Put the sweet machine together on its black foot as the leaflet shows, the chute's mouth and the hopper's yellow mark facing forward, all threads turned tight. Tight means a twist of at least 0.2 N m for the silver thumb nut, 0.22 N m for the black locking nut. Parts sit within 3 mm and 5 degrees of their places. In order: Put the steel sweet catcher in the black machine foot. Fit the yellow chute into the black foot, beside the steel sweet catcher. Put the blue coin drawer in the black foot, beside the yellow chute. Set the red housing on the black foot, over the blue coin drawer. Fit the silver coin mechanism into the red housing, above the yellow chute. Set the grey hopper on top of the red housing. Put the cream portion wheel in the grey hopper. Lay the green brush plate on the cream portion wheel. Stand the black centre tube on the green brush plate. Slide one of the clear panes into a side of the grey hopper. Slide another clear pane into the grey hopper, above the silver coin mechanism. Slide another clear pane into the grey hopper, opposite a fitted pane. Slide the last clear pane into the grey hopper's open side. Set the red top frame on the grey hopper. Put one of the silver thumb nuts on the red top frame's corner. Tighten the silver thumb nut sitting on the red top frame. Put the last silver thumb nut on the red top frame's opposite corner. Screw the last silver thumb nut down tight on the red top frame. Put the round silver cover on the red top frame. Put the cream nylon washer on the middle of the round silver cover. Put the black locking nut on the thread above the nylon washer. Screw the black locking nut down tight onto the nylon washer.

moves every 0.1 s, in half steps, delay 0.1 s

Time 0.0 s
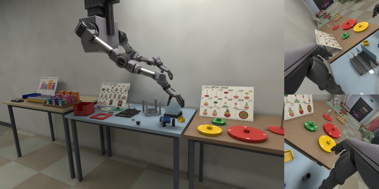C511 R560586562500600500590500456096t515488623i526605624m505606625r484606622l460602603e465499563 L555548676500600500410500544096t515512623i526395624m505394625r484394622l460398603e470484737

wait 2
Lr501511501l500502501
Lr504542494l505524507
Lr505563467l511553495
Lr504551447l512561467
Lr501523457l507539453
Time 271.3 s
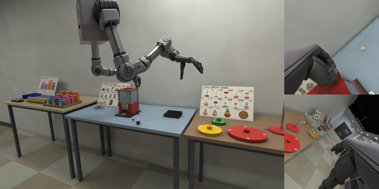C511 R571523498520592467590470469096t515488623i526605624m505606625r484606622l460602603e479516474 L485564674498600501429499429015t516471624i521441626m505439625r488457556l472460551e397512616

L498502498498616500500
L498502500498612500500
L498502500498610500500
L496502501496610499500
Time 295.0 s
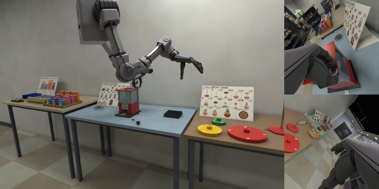C511 R571523498520592467590470469096t515488623i526605624m505606625r484606622l460602603e478516474 L484565675500600500597500478022t515472624i522434625m505435625r489460566l473462559e449505616

L500500500500532500500t500496500i500504500m500505500
L500502500500564500500t500501500m500502500
L500502498500594500500t501490497i500503498m500503498r500500499l500500499
L500502498500612500500t502479493i499510497m500508496r500500497l500500497
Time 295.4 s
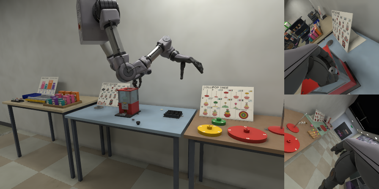C511 R571523498520592467590470469096t515488623i526605624m505606625r484606622l460602603e479516474 L484565675500600499573499432018t516470624i522436625m505437624r489460565l473462559e440511610

L502500498502612500500t503469487i499515495m500513494
L502498500502614498500i499516495r500500497
L500498500500614498500i499516494m500513494r500500497l500500498
L500498502500614498500l500500498
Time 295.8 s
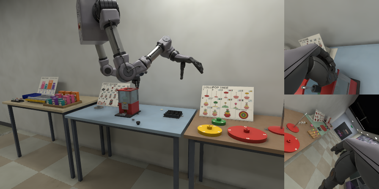C511 R571523498520592467590470469096t515488623i526605624m505606625r484606622l460602603e479516474 L484565674499600499509499400015t515468623i522437625m505438624r489460562l473462556e419517604

L502500502500616498500t503472489r500500497l500500498
L502498500500614498500t502473489i499515495m500512495l500499498
L502498500498616498500t502474490i499513496m500510496r500499497l500499498
L502500500498612498500t502476491l500499498
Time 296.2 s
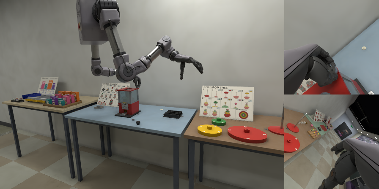C511 R571523498520592467590470469096t515488623i526605624m505606625r484606622l460602603e479516474 L484565674499600500431499427015t515468624i522438625m505438624r488459559l473461553e399513614

L500500500498612498500t503477491i499512496m500509496r500499498l500499498
L500500500498614498500t503478492i499511496r500499498
L500500500496608499500t502479493m500508497l500499499
L500500500496608499500i499510497r500499499
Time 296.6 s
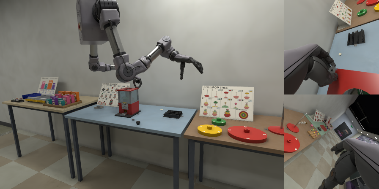C511 R571523498520592467590470469096t515488623i526605624m505606625r484606622l460602603e478516474 L484565674499600501400498509016t515469624i522438625m505438624r488458556l472460551e394504632

L500500500496614499500
L500500500496614499500
L500500500496616499500
L500500500498614500500
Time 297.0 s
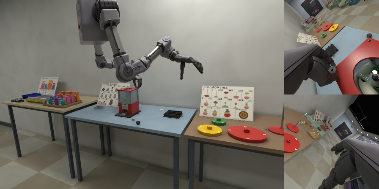C511 R571523498520592467590469469096t515488623i526605624m505606625r484606622l460602603e478516474 L484565675500600501432499573016t515468624i522437625m505438624r488457556l472460551e413500641

L500502500498612502500
L500502500500614502500
L500500498499610504500
L501498496497574504500t501481494i499512496
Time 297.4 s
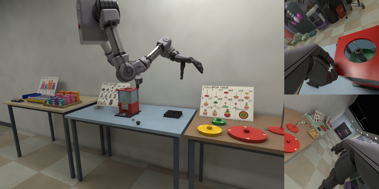C511 R571523498520592467590469469096t515488623i526605624m505606625r484606622l460602603e478516474 L484565675501600501506499600015t515468624i522437625m505438625r488457556l472460551e441495639

L501498496497530504500
hold
Lt501486495i499508497m500506498l500500499
Lt501489497i500506498m500504499
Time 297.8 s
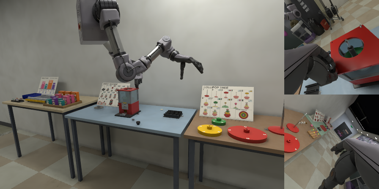C511 R571523498520592467590469469096t515488623i526605624m505606625r484606622l460602603e478516474 L484565675500600499519501598016t515469624i522437625m505438625r488457556l472460551e446493639

L498500500t500496499i500502499m500502499l500499500
L500500500500494500500t500499500i500500501m500500499l500500501
L500500500500480500500t500500499i500499500m500499500
L500500500500464500500t500501500m500499500
L498502500502434500500i500499499m500499500
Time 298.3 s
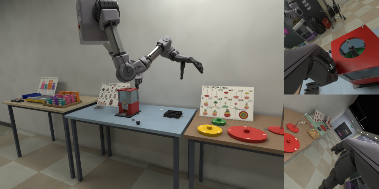C511 R571523498520592467590470469096t515488623i526605624m505606625r484606622l460602603e478516474 L484565674500600500510500600020t515471624i522436626m505436625r488457556l472460551e442494639

L500502500502404500500t500502500i500498500m500497500
L498500500500392498500t501506500i501494500m500494500r500501502l500501502
L500498500499388496500m500494500r500502506l500501504
L500500498499386496500t500503500m500496500r500502508l500501504
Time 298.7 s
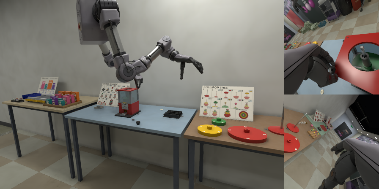C511 R571523498520592467590470469096t515488623i526605624m505606625r484606622l460602603e479516474 L484565675498600501437498577030t515476624i523430625m505431625r488458558l472461553e416500641

L502500498501386496500i500499500m500499500r500502506l500501504
L502500498501388496500r500501504l500501504
L502498498501388496500r500500503l500501503
L504498499501390496500l500501502
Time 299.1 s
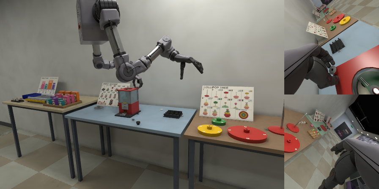C511 R571523498520592467590470469096t515488623i526605624m505606625r484606622l460602603e479516474 L484565674498600499401498516032t515476624i523429625m505430625r489460564l473462558e395503634

L504498499503386496500
L504500501502386498500
L502500500504386499500
L502498500504388501500
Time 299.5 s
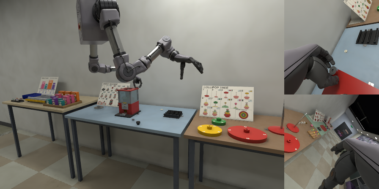C511 R571523498520592467590470469096t515488623i526605624m505606625r484606622l460602603e478516474 L484565675500600498428499431031t515476624i523429625m505430625r489460566l473462559e397512616

L502498500504386501500
L502500502502386502500
L502500502502388502500
L502498502502386502500
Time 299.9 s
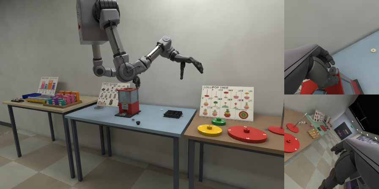C511 R571523498520592467590469469096t515488623i526605624m505606625r484606622l460602603e478516474 L484565675501600498492498400031t515476624i523429625m505430625r489460566l473462559e416517605

L502498500502386502500
L502498500502388502500
L500498500501388504500
L500498500499388504500
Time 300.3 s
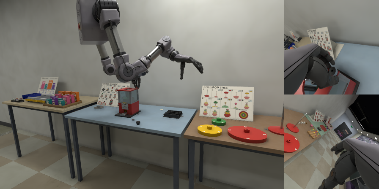C511 R571523498520592467590469469096t515488623i526605624m505606625r484606622l460602603e478516474 L484565675501600500574499433031t515476624i523429625m505430625r489460566l473462559e437512609

L500498500500390502500
L500496500500426502500
hold
hold
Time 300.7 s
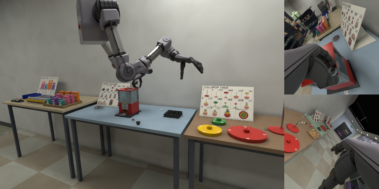C511 R571523499520592467590469469096t515488623i526605624m505606625r484606622l460602603e478516474 L484565675500600500598500480031t515476624i523429625m505430625r489460566l473462559e449505616

hold
Lt500499500
L500500500500504500500t500496500i500504500m500504500
L500500500500516500500t500492500i499507500m500507500
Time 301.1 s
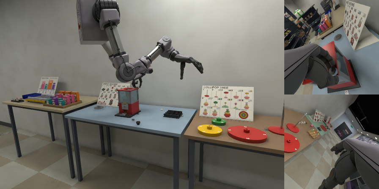C511 R571523498520592467590470469096t515488623i526605624m505606625r484606622l460602603e478516474 L484565675500600500598500480031t515476624i523429625m505430625r489460566l473462559e449505616

L500502500500532500500t500490500i499510500m500510500
L500502500500556500500t500498500i500501500m500501500
L500502500500578500500t501489496i500504498m500504498r500500498l500500499
L500502498500588500500t502477491i499508496m500509495r500500497l500500497
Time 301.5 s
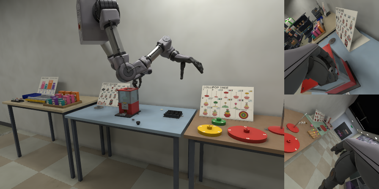C511 R571523498520592467590470469096t515488623i526605624m505606625r484606622l460602603e479516474 L485565675500600499583499444018t515470624i522437625m505436625r489460566l473462559e441510611

L498502498500594500500t503470487i499513495m500513494
L496500499502592500500t502473488i499511496r500500497
L496500499502594500500t502472488i499512496m500514494r500500497l500500498
L498500500500592500500t502473489l500500498
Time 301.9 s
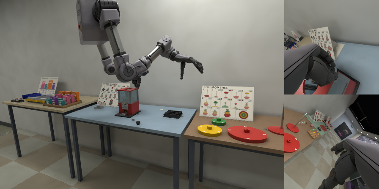C511 R572523498520592467590470469096t515488623i526605624m505606625r484606622l460602603e479516474 L485565675500600500538500407014t516467623i522438624m505436624r489460562l473462556e425516604

L498500500500590500500r500500497l500500498
L498500500500588498500l500499498
L498500502500584498500
L498498502500582498500r500499498l500499498
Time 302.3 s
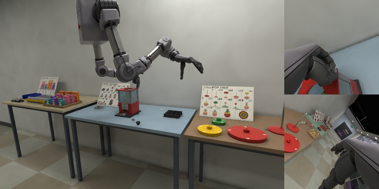C511 R571523498520592467590470469096t515488623i526605624m505606625r484606622l460602603e479516474 L485565674499600500467500406014t516467623i522439624m505437624r489460559l473462553e408516607

L500498502500580500500
L500500502500580500500
L500500502498580498500r500499498l500499499
L500500502498582498500
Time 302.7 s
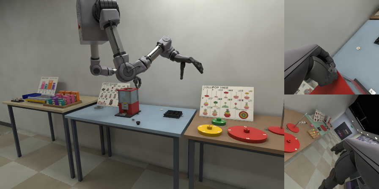C511 R571523498520592467590470469096t515488623i526605624m505606625r484606622l460602603e479516474 L484565674499600500420499440014t516467624i522439624m505437624r488459557l473461552e396511617

L500498502498580498500
L501500504498580500500
L501500504498580500500
L502500502498580498500
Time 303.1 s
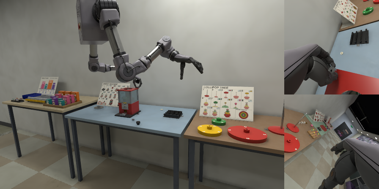C511 R571523498520592467590470469096t515488623i526605624m505606625r484606622l460602603e478516474 L484565674499600500400499494014t516468624i522439624m505437624r488458556l472460551e393504631

L502500502498580498500
L502500502498582500500
L504500503498580500500t501472488r500499500l500499499
L504500503498580500500
